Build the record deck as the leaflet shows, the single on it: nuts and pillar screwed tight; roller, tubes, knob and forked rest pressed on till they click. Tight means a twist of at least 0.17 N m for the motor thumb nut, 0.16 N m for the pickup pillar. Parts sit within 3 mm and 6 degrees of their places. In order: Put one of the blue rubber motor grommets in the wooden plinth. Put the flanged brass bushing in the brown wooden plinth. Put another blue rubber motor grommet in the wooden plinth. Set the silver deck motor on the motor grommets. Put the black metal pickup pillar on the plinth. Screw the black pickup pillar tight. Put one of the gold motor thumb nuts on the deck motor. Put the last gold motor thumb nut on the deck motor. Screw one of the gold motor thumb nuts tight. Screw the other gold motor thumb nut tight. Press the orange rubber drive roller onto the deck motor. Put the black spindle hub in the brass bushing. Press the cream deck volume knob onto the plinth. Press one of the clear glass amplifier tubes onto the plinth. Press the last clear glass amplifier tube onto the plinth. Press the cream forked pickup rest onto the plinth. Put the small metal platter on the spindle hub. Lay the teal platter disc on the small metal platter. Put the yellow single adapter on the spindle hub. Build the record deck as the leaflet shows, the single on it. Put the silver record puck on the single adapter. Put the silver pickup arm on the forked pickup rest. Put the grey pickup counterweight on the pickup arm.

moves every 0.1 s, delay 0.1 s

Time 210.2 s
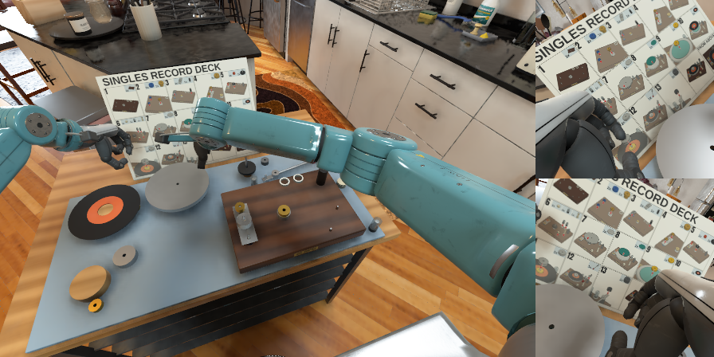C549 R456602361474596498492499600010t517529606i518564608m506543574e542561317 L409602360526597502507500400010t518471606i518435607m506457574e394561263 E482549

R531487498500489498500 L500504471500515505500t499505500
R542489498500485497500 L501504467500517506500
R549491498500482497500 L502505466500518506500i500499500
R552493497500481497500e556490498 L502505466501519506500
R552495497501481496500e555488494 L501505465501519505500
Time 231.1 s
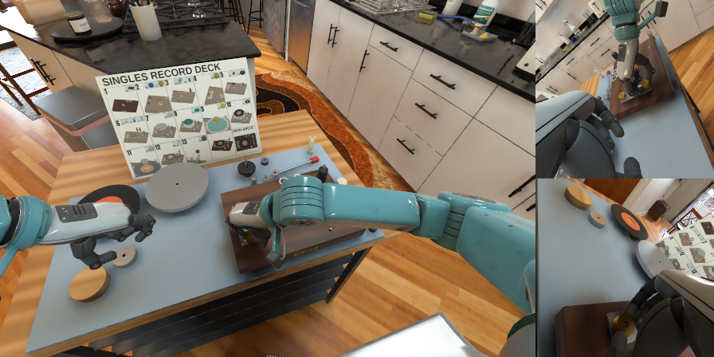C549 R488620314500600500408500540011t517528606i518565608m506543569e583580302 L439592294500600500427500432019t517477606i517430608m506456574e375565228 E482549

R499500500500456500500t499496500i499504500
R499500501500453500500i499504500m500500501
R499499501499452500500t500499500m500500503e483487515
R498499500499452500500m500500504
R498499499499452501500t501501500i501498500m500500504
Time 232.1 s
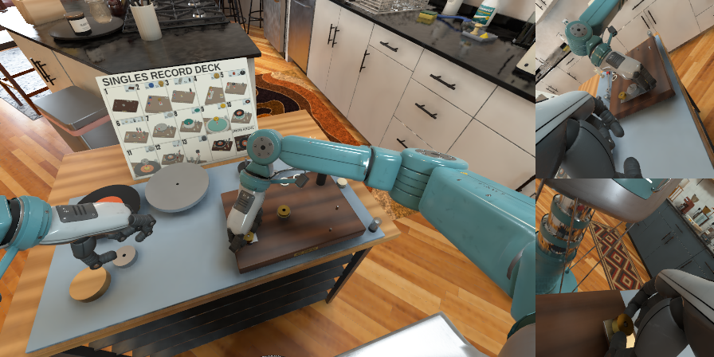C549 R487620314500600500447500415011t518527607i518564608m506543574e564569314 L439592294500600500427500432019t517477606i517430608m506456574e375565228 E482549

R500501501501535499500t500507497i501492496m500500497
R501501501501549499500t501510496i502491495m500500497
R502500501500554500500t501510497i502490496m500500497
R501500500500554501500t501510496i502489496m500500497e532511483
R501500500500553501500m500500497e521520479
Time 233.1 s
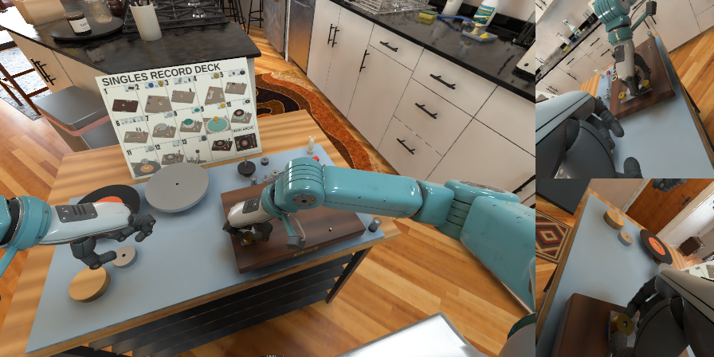C549 R488620314500600500402500518010t518529607i518563608m507543565e583578304 L439592294500600500427500432019t517477606i517430608m506456574e375565228 E482549

R500501499501513500500t501509496i502490495m500501498
R500501499501533500500
R500501499500533500500t500508496
R500500500500517500500m500501499
R499500500500505500500
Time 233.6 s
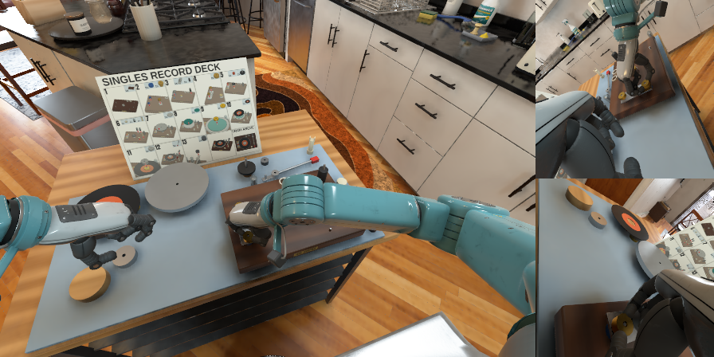C549 R488620314500600500415500552010t517529607i518564608m507545563e581583300 L439592294500600500427500432019t517477606i517430608m506456574e375565228 E482549

hold
Rt501508497i501491496
R499501500500501500500t500504498i500496498
R499501500500502500500t500499500i501500500
R499501500500493500500i501501500
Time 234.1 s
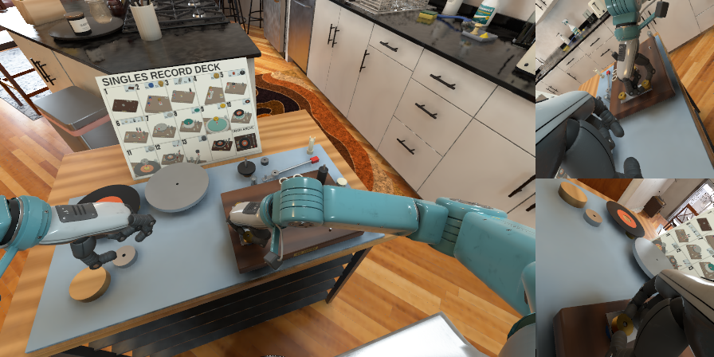C549 R488620314500600500416500554011t517529607i518564608m507545563e581584299 L439592294500600500427500432019t517477606i517430608m506456574e375565228 E482549

R499500500500477500500t500498500i500502500
R499500500500464500500t500497500i499503500
R499500501500457500500t499496500i499504500
R499500501499454500500i499504500m500499502
R499500501499452500500t500499500m500499505
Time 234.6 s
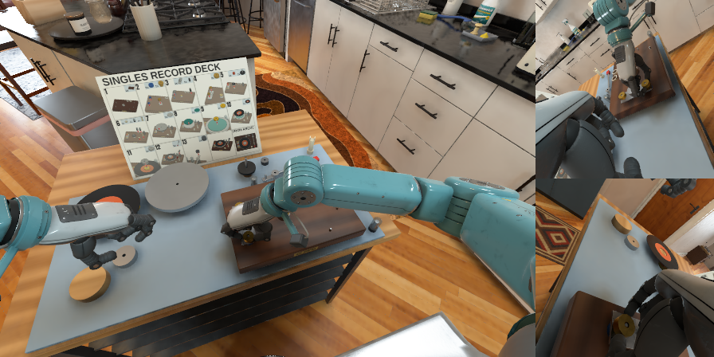C549 R488620314501600500400501493018t517524607i518568608m507545563e582574307 L439592294500600500427500432019t517477606i517430608m506456574e375565228 E482549

R499499500499452500500m500500506
R499499499499452500500i500499500m500499509
R499499499500455501500t501505500i500494500
R499499499500460501500
R500499500500472500500i501494500
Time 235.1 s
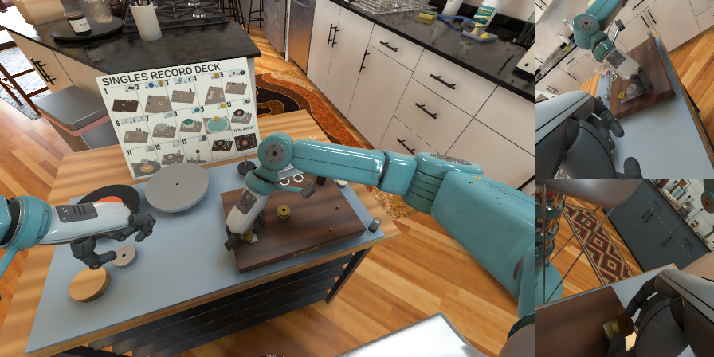C549 R487620314499600500438500421012t517527607i517565608m507543574e567570314 L439592294500600500427500432019t517477606i517430608m506456574e375565228 E482549

R500500500t499498499i500499499
R500501500500510499500t500502498i501495497m500500499
R501501501500533499500t500507497i501492495m500500497
R501501502501548500500t501509497i502490495
R502500501501554500500m500500497
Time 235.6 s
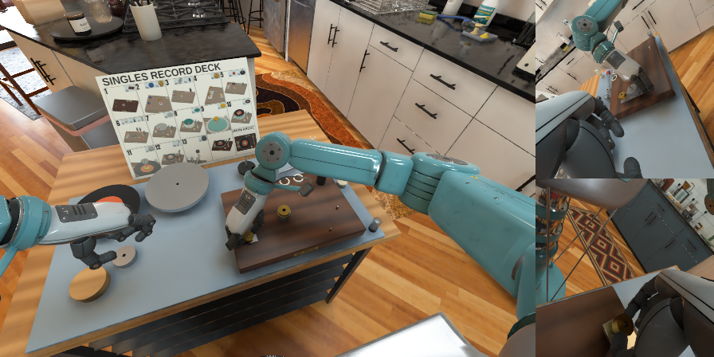C549 R487620314501600500418501443010t517528606i518563607m507543571e573571312 L439592294500600500427500432019t517477606i517430608m506456574e375565228 E482549

R502500500500555501500t501510497i502489496m500500497e533511482
R502500500500554501500m500500497e522521477
R501501499500553501500t501509496m500500497
R501501499500552501500m500500497
R500500500501541501500t501505498i501494498m500500499
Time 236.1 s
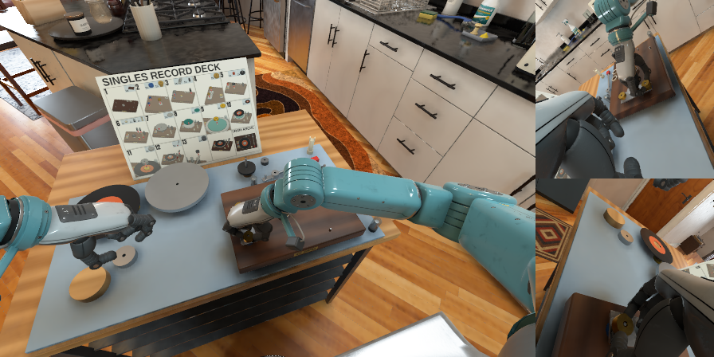C549 R488620314501600500407501537010t517529606i518564608m507543567e582581301 L439592294500600500427500432019t517477606i517430608m506456574e375565228 E482549

R500500500501523501500t500499500i500499500m500500502
R499500500500501500500i500501500
R499501499500480500500t500498500i500502500
R499501500500465500500t500498500i500502500
R499500500500457500500t500497500i500503499
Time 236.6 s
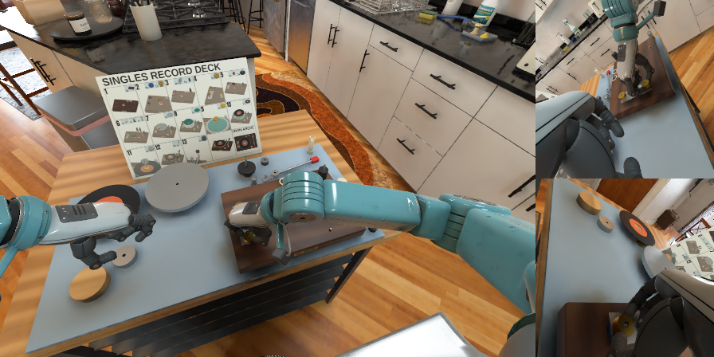C549 R488620314500600500404500529013t517527607i518566608m507543569e583580302 L439592294500600500427500432019t517477606i517430608m506456574e375565228 E482549

R499499501499453500500i499504500m500500501
R499499501499452500500i499503500m500500503
R499499500499452501500m500500504
R499500499499452501500m500500504
R499499499500455500500t501505500i501495500
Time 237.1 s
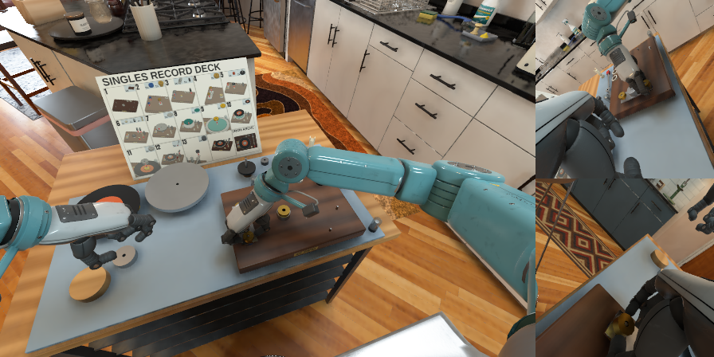C549 R487620314500600500417500445017t517525607i517569608m507543573e574572311 L439592294500600500427500432019t517477606i517430608m506456574e375565228 E482549

R499499499500460500500
R499499500500471500500i501494500
R499500500500486500500t500498499i500499499
R500500500500508500500t500502498i501496497m500500499
R501501501500531499500t500507497i501493496m500500497
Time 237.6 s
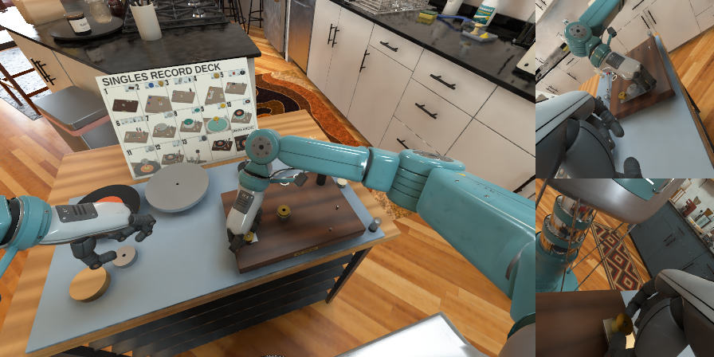C549 R487620314500600500446500416012t518527606i518565608m507543574e564570314 L439592294500600500427500432019t517477606i517430608m506456574e375565228 E482549

R502501501501547499500t500505498i500496498
R501500501501553500500t501505498i501496498m500500497
R501500500500554501500t501505498i501495498m500500497
R501500500500554501500t501506498i501493498m500500497
R501500499500553501500t501507497i501492497m500500497
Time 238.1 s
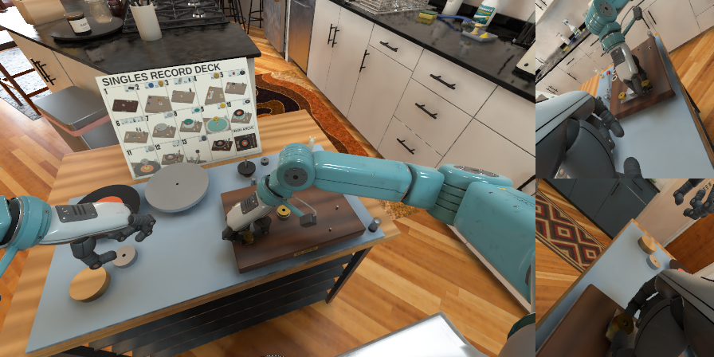C549 R488620314501600500400501498009t517530606i518564607m507543568e582574307 L439592294500600500427500432019t517477606i517430608m506456574e375565228 E482549

R500500499501552501500m500500497
R500500500501543501500t501504498i501495498m500500499
R499500500501525501500t500501500i500499500m500500502
R499500500500503500500t500499500i500501500
R498500500500481500500t500498500i500502500
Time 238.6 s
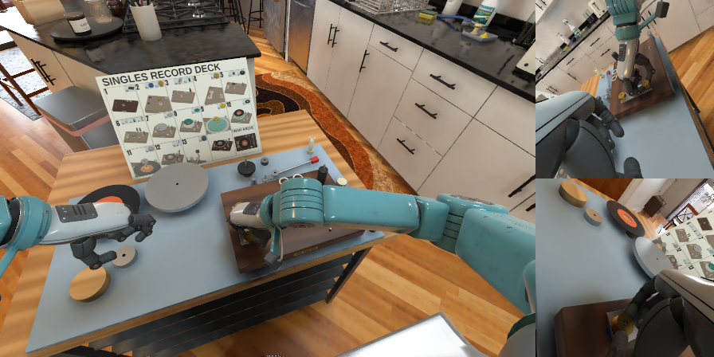C549 R488620314500600500415500552010t516529606i518564607m507543568e581582301 L439592294500600500427500432019t517477606i517430608m506456574e375565228 E482549

R498501500500466500500t500497500i500502500
R499501500500458500500t500497500i500503500
R499500501500454500500t499497500
R499499501499452500500m500500501e486485516
R499499500499452500500t500499500i499501500m500500503
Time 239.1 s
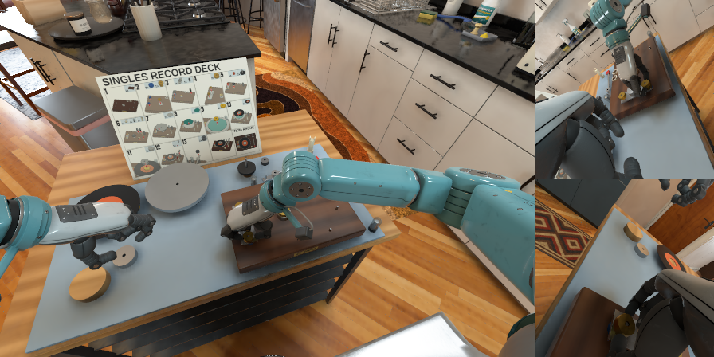C549 R488620314501600501402501479016t516525606i518568607m507543569e580572309 L439592294500600500427500432019t517477606i517430608m506456574e375565228 E482549

R499499500499452501500i499501500m500500504
R499499500499454501500t501505500i500495500m500500505
R499499499500459500500t501505500i500495500
R499500499500469500500i501495500
R500500499500484500500t501502500i500501500
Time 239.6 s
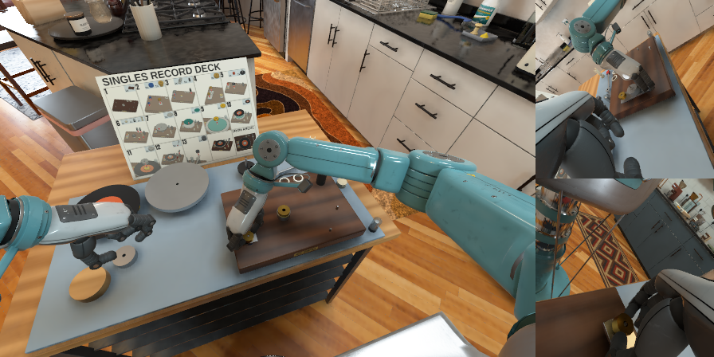C549 R487620314500600500444500417011t517528606i518564608m507543574e565570314 L439592294500600500427500432019t517477606i517430608m506456574e375565228 E482549

R500500500500505499500t500500499i500497499m500500499
R500501501500529499500t500504497i501493497m500500497
R501501501501546500500t501509496i502490495
R502500501501553500500m500500497
R502500500500554500500t501510497i502489496m500500497
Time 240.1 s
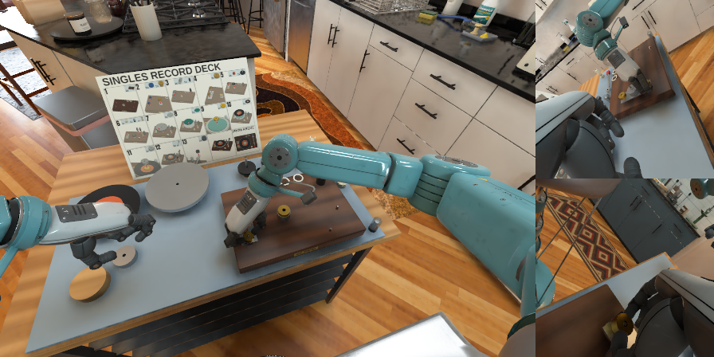C549 R487620314501600501409501458009t517529606i518563607m507543571e576571311 L439592294500600500427500432019t517477606i517430608m506456574e375565228 E482549

R502501499500554501500m500500497e524518479
R501501499500553501500m500500497
R501501499500552501500m500500497
R501501499500544501500
R500501499500525501500t502508496i502491495m500500497
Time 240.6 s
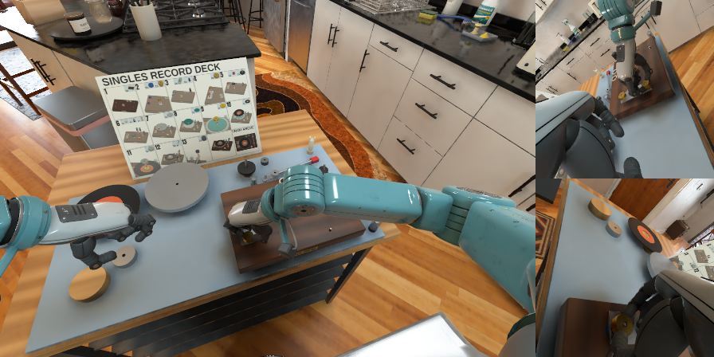C549 R488620314500600500412500547009t517529607i518563608m507543567e582582301 L439592294500600500427500432019t517477606i517430608m506456574e375565228 E482549

Rm500500497
Rt502507497i501492496m500501498
R499500499m500501498
R499500499500501499500t501504498i501495498m500501500
R499501499500502499500t500501500i501499500m500499501
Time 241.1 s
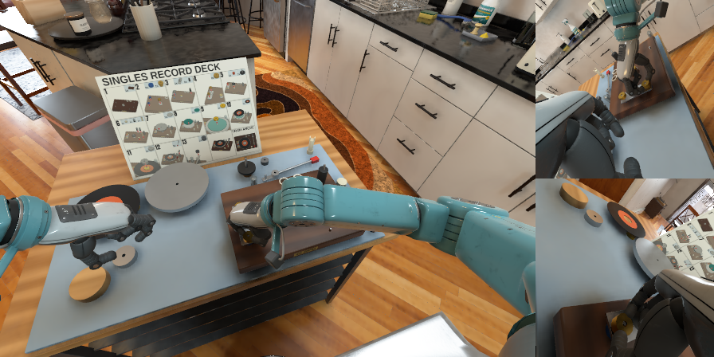C549 R488620314500600500415500553009t517529607i518563608m507544563e581583300 L439592294500600500427500432019t517477606i517430608m506456574e375565228 E482549

R499501499500497500500t500499500i501501500
R499501499500482500500t500498500i500502500
R499501500500468500500t500497500i500502500
R499500501500459500500t500497500i500502500
R499500501500454500500t499495500i499505500m500500503
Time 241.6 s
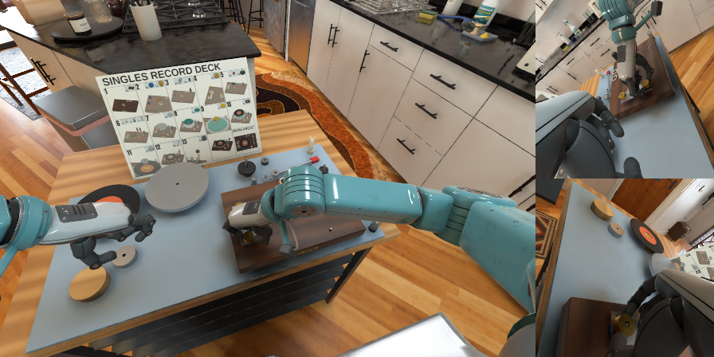C549 R488620314501600500401501516013t517526607i519566608m507543564e583577304 L439592294500600500427500432019t517477606i517430608m506456574e375565228 E482549

R499499501499452500500t500497500m500500506
R499499500499452501500t500499500m500500506
R499499500499452501500i499501500m500500506
R499500499500454500500t501505500i500495500m499501505
R498499499500458500500t501505500
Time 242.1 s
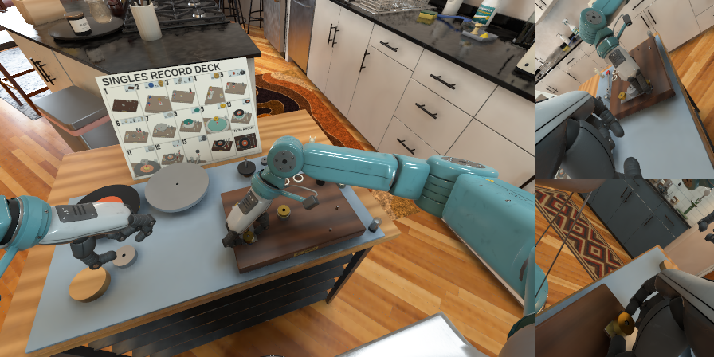C549 R487620314500600500424500434017t517525607i517569608m506543573e571570312 L439592294500600500427500432019t517477606i517430608m506456574e375565228 E482549

R499499499499468500500i500495500
R500500500500483500500t500502500i500495500
R500500500500503500500t499498499i500499499
R501500501501527499500t500501498i501496497m500500498
R501501501501544499500t500506497i501493496m500500497
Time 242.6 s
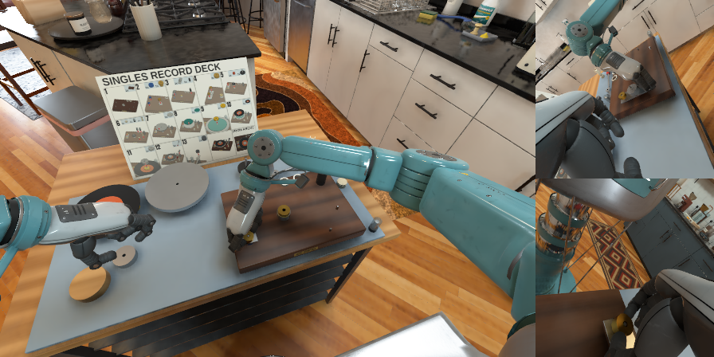C549 R487620314500600500439500421012t517527606i518564608m506544574e565570314 L439592294500600500427500432019t517477606i517430608m506456574e375565228 E482549

R501501501500552500500t501509497i502491496
R502500501500555501500m500500497
R501500500500554501500t501509497i502489496m501500497e526519478
R501501500500553501500m501500497
R501501499501553500500m500500497e502529476
